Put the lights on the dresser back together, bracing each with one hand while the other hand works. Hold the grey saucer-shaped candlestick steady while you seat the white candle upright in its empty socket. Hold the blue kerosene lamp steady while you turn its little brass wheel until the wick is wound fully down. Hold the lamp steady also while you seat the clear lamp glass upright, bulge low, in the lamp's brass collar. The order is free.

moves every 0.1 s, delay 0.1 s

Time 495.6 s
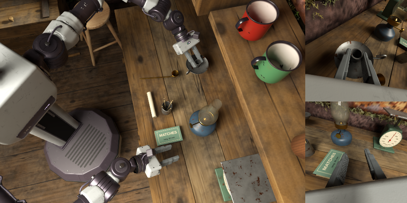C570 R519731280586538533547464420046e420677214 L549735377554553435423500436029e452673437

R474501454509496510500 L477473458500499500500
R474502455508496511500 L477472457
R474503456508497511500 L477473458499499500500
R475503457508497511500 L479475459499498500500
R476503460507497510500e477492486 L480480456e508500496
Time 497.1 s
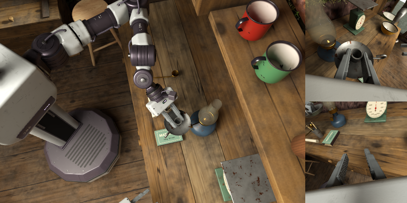C570 R498733242567553552561500421046e392669192 L523718302559553439428500430029e480674412

L494522454500498499500
L496527456
L497529456500499500500
L497530457500498500500
L497530457
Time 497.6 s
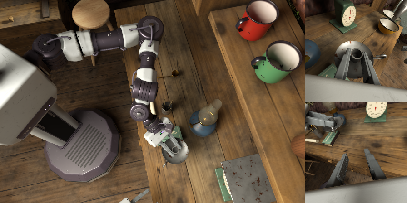C570 R498733242567553552561500421046e392669192 L522732278561553441430500428029e493681385

L497530457500499500500
L498528460500499500500e500520458
L498526466499498500500e498517463
L498522475
L499516486
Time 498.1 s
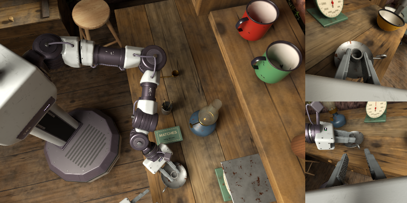C570 R498733242567553552561500421046e392669192 L521747257562553443433500426029e495692362

L500510495
L500507500
L500504502
hold
hold
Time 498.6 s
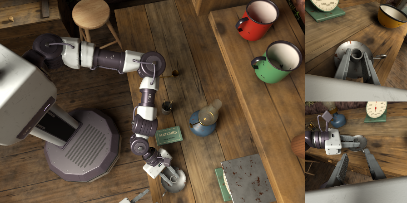C570 R498733242567553552561500421046e392669192 L521752254562553443433500426029e494696358

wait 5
R500499502 L500499501
hold
hold
L499499501
hold
L499499501500500499517
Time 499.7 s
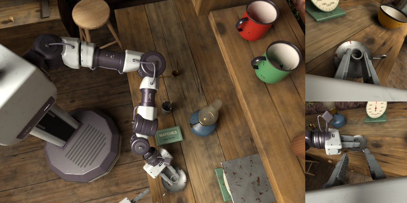C570 R499733242567553552561500421046e393669192 L522752254562553443433500426029e494696359

hold
L499499501500500500500
R499500501
hold
hold
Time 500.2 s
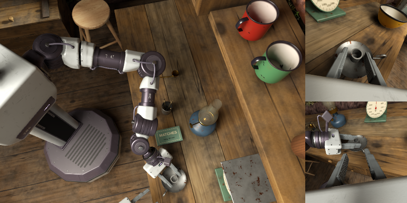C570 R498734242567553552561500421046e393669192 L522752254563553443433500426046e494696359

L498499501
R501500502 L496497503
R505503505 L493494507
R511507510 L488489514502500500500
R516510514 L484486520504500501482
R519513516 L483486528508501502500e505479502
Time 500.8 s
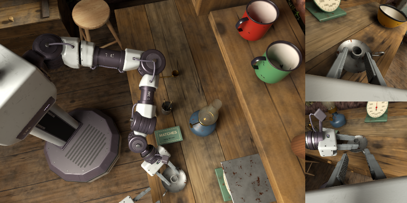C570 R501735244567553552561500421046e395671193 L519750257563554443432501426046e494695361

R521515517 L484488534513502502500e507469494
R520515516 L485490541519504503500e506463490
R518515514 L486492549525505506500e505453489
R513513511 L487492556528505507500e504442491
R508508508 L487493559529505508500e499438496
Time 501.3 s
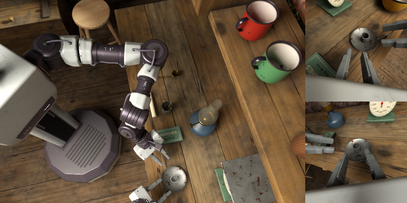C570 R512743252567553552561501421046e407677201 L510744276556570455427515433028e497679361

R503504504 L486497559529507509500e495442501
L485499559528508510500e493450506
L484500560527509512500e491456508
L484500559526509513500e490462506
L484498556524509514500e491471505
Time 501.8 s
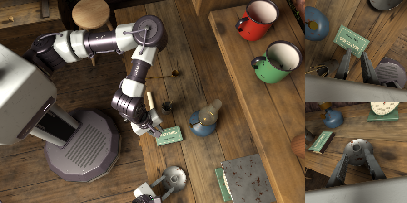C570 R514746255567553552561500421046e410680204 L503743306538592489416529455028e494651363

L485497551522509514500e493480504
L488497540517507511500e494484500
R499499500 L491497527511504508500e496490499
L494497515506502504500e498495497
L497498506503501502500
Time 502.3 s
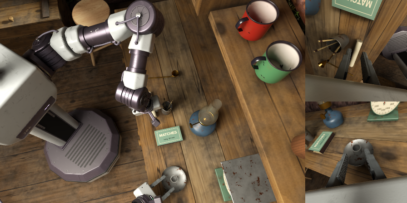C570 R514746255567553552561500421046e410680204 L496742329518597516405522476028e490640366

hold
hold
R499499500
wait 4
R498499499 L498500500
hold
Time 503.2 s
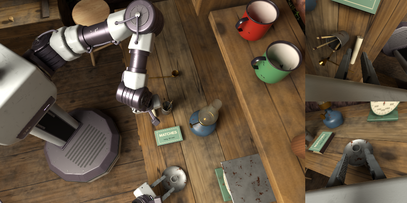C570 R514746254567553552561500421046e410680204 L496742330517597518405521477028e490639366

hold
hold
R502501502 L499502501
R505503503 L499506502
R509507506 L499513503
R512510508 L499518504
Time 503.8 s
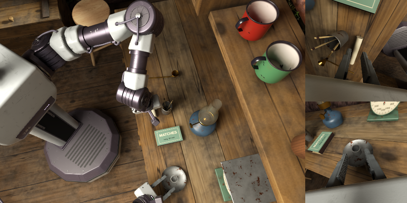C570 R515747255567553552561500421046e411680205 L496743331517597518405521477028e490640366

R512510510 L499521505
R510507507 L500521505
R506505505 L501518504
R502502503 L501513503500501499500
L500508502
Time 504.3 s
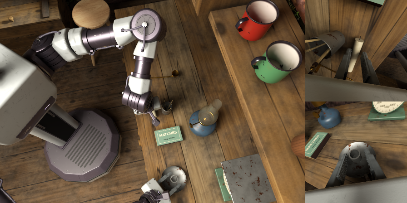C570 R521752259567553552561500421046e416685211 L496754333517597518405521477028e493648366

R499499500500500500478 L499504500500500500487
L499502500
hold
hold
hold
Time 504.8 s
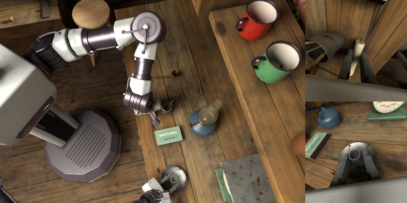C570 R522752259567553552561500421031e417685211 L497756333517597518405521478020e494650366

L499500501500500500493
L498500500500500500504
R498499500500500500494 L498497500
L497492499
L496484496
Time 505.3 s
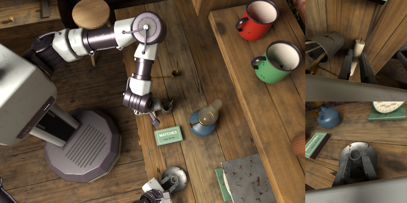C570 R522752259567553552561500421028e416685211 L497756333517597518405521478020e494650365

L496478493498499499500
L499475486495498496500e495482503
L503474480491497494500e494483504
R499499500 L508475472486495492500e495487508
L512476466481494490500e496493512
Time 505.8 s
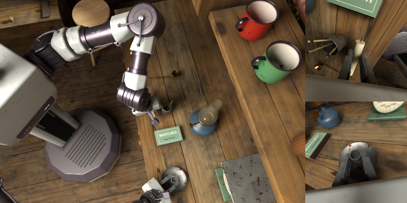C570 R522752259567553552561500421028e416685211 L497746328522597511406524474020e491642367

L514476463478493489500e497497514
L514477463477493489500e498500513
L514476462477494490500
L513477462477494491500
L513479460476494492500
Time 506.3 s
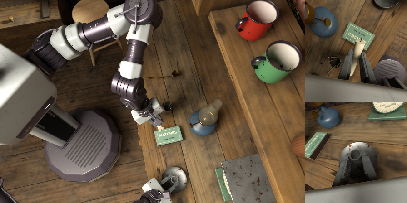C570 R522752259567553552561500421028e416685211 L505734309540589480416527453020e489640374

L513484459475495493500
L514488458474496494500
L514492458474497494500
L514493457474497495500e508541509
L513494457474498496500e507546509
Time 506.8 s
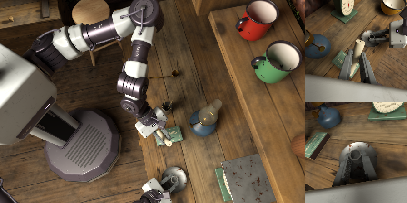C570 R522752259567553552561500421028e417685211 L513726287553567449424512437020e492651378

L513493458474499496500e505552509
Re503502503 L513493460474500497500e503554504
L513492463475500497500
L512491464476501497500
L509494470479502498500
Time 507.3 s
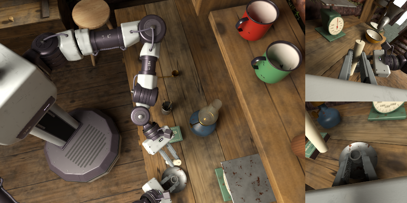C570 R522752259567553552561500421028e417685211 L521723266558535427426486434020e494675379

L506498476483502498500
L503505485489501498500
L500509492
L498509497498500499500
L498506499
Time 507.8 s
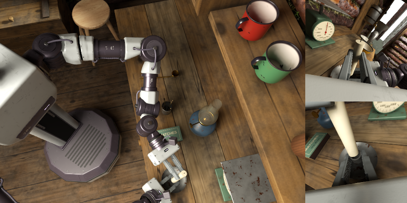C570 R522752259567553552561500421028e417685211 L526723255558514420424473441020e494689372

hold
hold
hold
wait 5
L499500501
L499501502
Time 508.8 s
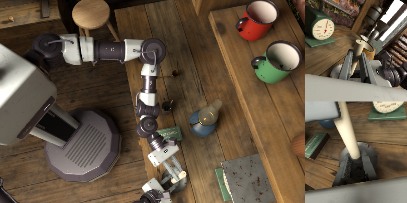C570 R522752259567553552561500421028e417685211 L525725255558513420424473441020e494691372

L499502502
L499502502
L499503502
L500502502
L500501502500500499500
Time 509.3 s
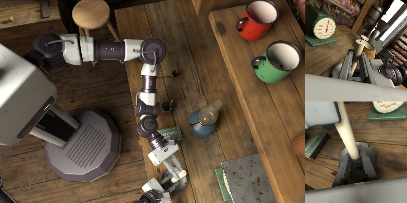C570 R522752259567553552561500421028e417685211 L526727256558513420424473441020e494692372

L500501501
L499501500501500498500
L498500499503500496500
L497499499504500495500
L496500499504500494500
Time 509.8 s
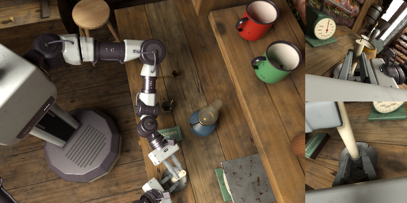C570 R522752259567553552561500421028e417685211 L526728256558513420423477441020e493693372

L496500498504500494500
L496501498504500494500
L496501498504500494500e502498490
L496502498504500495500e502498490
L496501497505500495500e501500493
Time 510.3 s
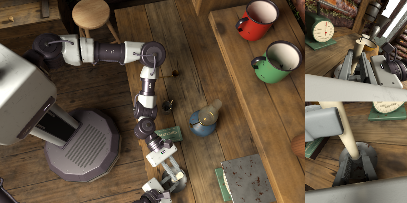C570 R522752259567553552561500421028e417685211 L524728255559513420421488440020e494693369

L495501497504500495500e500502493
L495502498503500495500
L496503498503500496500
L496503498502500497500
L496503498502500497500
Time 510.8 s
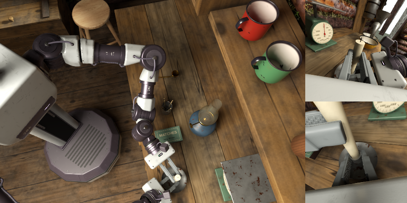C570 R522752259567553552561500421028e417685211 L522730254560514421421498439020e494693367

L496503499
L497503499
L498504500
L499504500
L499504500
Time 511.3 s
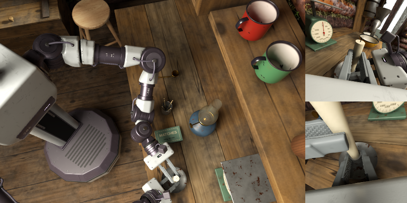C570 R522752259567553552561500421028e417685211 L522732253560514422421500439020e494695365

L499503500
L498503500
hold
hold
L499499500500500500500
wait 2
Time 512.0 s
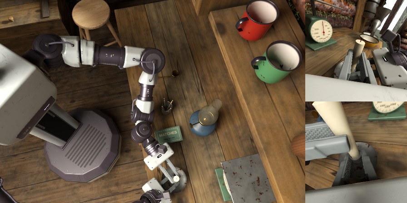C570 R522752259567553552561500421028e417685211 L522733253560513421421500439020e493696365

hold
R498499500500500500518 L499499500500500500520
hold
R499499500
hold
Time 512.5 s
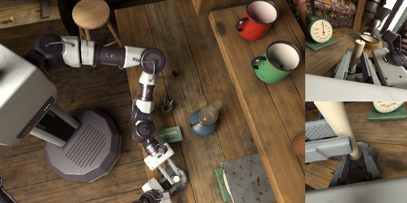C570 R522752259567553552561500421042e416685211 L522733253560513421421500439032e493696365

hold
hold
R497498500 L498500501
R495496498 L498502501501500500500
R491493494 L498505501503499502506
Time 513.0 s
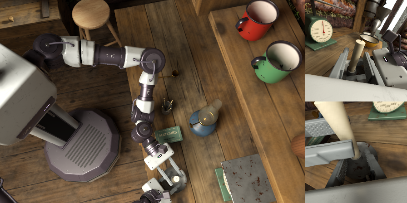C570 R521752259567553552561500421046e416685211 L522733253560513421421500439040e493696365

R486489490 L498508501506497505500
R481485487 L497510501509495508500
R478482484 L497512501512493511500
R477480483 L497514502514493513500e505476488
R478481485 L498515503514493512500
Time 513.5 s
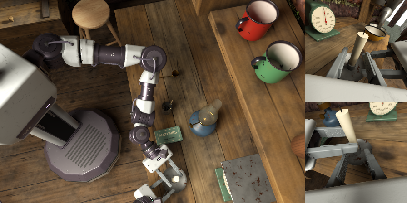C570 R513745252567553552561500421046e409680203 L521739253563533430426499433046e495692364

R481483487 L499516504513493511500
R486488491 L499518504510494508500
R492492495 L500518503506496505500
L500519501
L501516500
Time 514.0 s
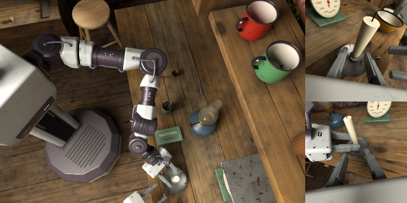C570 R506739247567553552561500421046e401674197 L521748254563553443433500426046e495688357

L500511500
L500505500500501500478
L499502500
hold
hold
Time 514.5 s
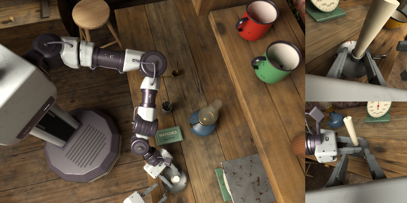C570 R506739247567553552561500421046e401674197 L522752254562553443432500426046e495690356

hold
hold
hold
hold
hold
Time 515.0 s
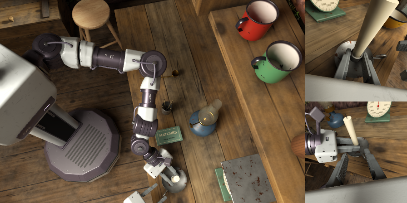C570 R506739247567553552561500421046e401674197 L522752254562553443432500426029e495690356

hold
L499498501500500500494
L499496501
L499492503
L499485509
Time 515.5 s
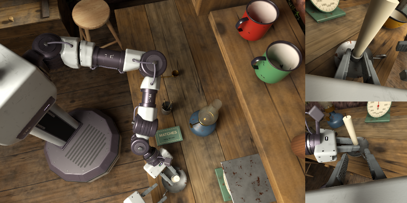C570 R506739247567553552561500421046e401674197 L522751254562553443432500426029e495690356

L499478518
R498499501 L500473529500501500500
L500470537
L501469542500501500500e499477541
L501468543500502500500
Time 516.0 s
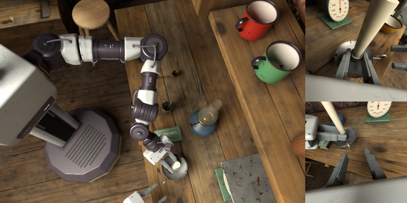C570 R506739247567553552561500421046e401674197 L522739268562553442432500427029e496684369

R499499500 L500468544
L500468545501501500500
L500469545501501500500
L502470546500502500500
L504477547
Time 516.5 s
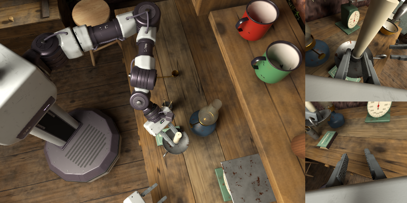C570 R506739247567553552561500421046e401674197 L522723291560553440430500429029e490673394

L507483549500502500500
L510490549
L512495550500502500500
L513498550
L513499551500501499500
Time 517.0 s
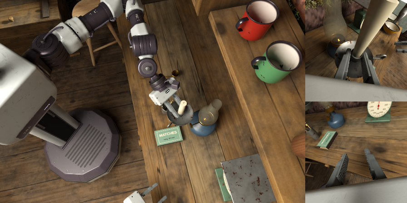C570 R506739247567553552561500421046e401674197 L527717317558554438427500432029e473672420

L513499552500501499500
L514499552500502500500
L514502550e472503519
Re501502502 L515506548500501500500e478505514
L517513545500501499500
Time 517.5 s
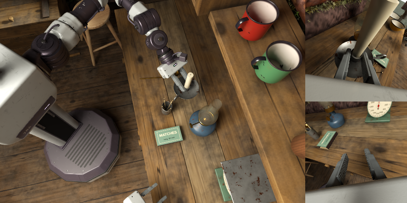C570 R506739247567553552561500421046e401674197 L534718345556554437425500434029e454673436

L519518542500501499500
L519523541500501500500
L520524542500501500500
L520525542500501500500
L519524541500501500500
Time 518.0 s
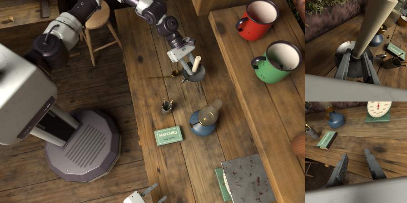C570 R506739247567553552561500421046e401674197 L545729368555553435423500436029e448674439

L519524540500501499500
L520525541500501499500
L520525541500501500500
L519524538500501500500
L516521531e527510481
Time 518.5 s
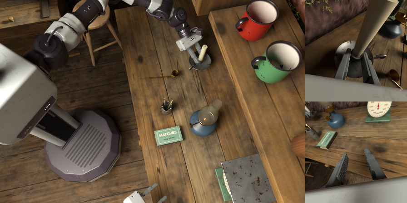C570 R506739247567553552561500421046e401674197 L555743390552553433422499438029e456676435

L511517523501500499500e525511481
L505512512
L501508505
L498505501500500500500
L498501500
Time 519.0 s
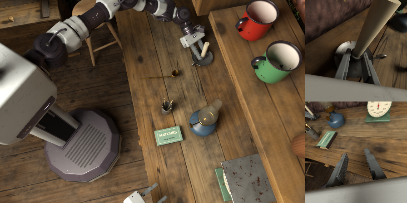C570 R506739247567553552561500421046e401674197 L560752399552553433421500439029e465680427

L498500499
hold
hold
L499498499
hold
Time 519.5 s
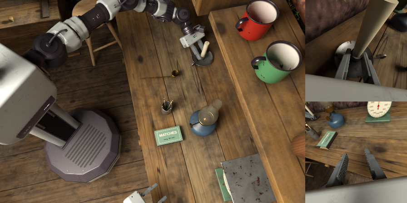C570 R506739247567553552561500421046e401674197 L560752399552553433421500439029e466681427

hold
L498498500
L498498500500500500517
hold
hold
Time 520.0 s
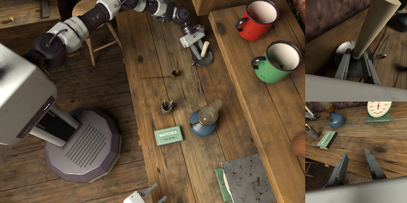C570 R506739247567553552561500421046e401674197 L560752399552553433421500439032e466681427

hold
hold
hold
hold
L496497501
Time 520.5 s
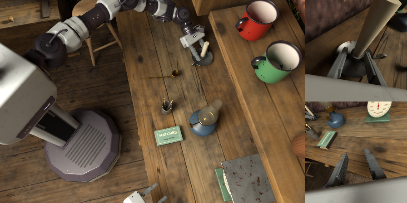C570 R506739247567553552561500421046e401674197 L560752399552553433421500439046e466681427

L493495505
L489489512
L485484517
L481479521
L480477523
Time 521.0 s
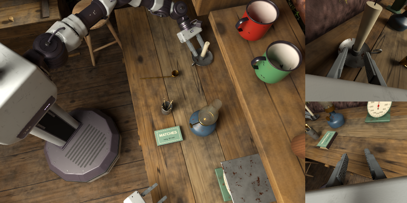C570 R506739247567553552561500421046e401674197 L555748404552553433421500439046e461678431

L480477523
L483479521
L487484515
L491489509
L495494504
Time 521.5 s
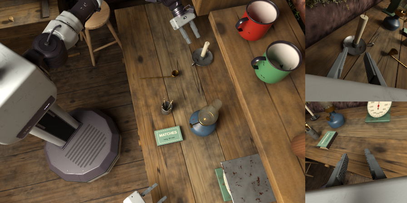C570 R506739247567553552561500421046e401674197 L547738415552553433421500439046e450673438

hold
hold
hold
hold
hold
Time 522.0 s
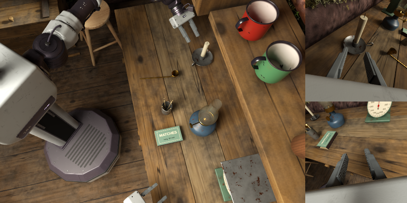C570 R506739247567553552561500421046e401674197 L546737415552553433421500439046e449673439

hold
hold
hold
hold
hold
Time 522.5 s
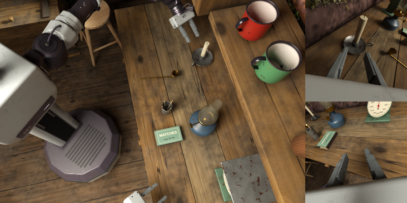C570 R506739247567553552561500421046e401674197 L546737415552553433421500439046e449673439

done
